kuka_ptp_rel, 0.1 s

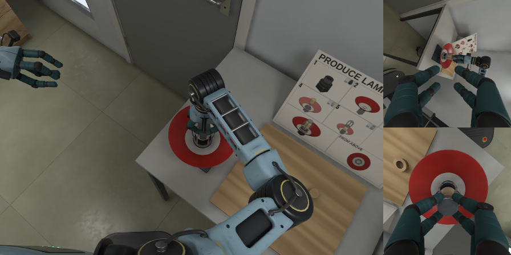R joints 34 53 -44 95 -120 90 125, 465 -320 179, -2 -1 -100, 10 99 -1, 13, tips 19 -13 130, 19 16 130, -19 17 130, -19 -15 130. L joints 55 33 -49 68 -68 76 -74, 559 80 335, -5 -86 -51, -1 -51 86, 26, tips 18 21 131, 19 -21 131, -19 -21 131, -19 21 131. Torso joints 890. Base. Camera 113 -276 981, 40 -1 -92, -3 -100 -1

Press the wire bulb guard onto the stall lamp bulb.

R: PTP_REL {A1 -0.08, A2 -0.08, A3 -0.08, A4 -0.27, A5 -0.09, A6 -0.23, A7 -0.14}
R: GRIP(0.3)
L: PTP_REL {A1 0.05, A2 -0.07, A3 -0.02, A4 -0.12, A5 -0.02, A6 0.02, A7 -0.02}
L: GRIP(25.5)
